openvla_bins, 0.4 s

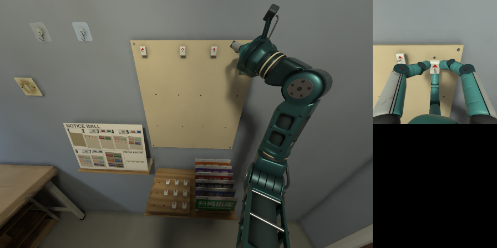R 191 -240 423, 4 -58 82, 86 43 26, 21, tips 0 -18 151, 16 9 151, -16 9 151. Base. Head 86 33. Camera 734, 0 -84 -54

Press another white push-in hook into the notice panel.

128 120 138 126 131 124 9 128 128 128 128 128 128 128 128 128 128 128 128 128 128
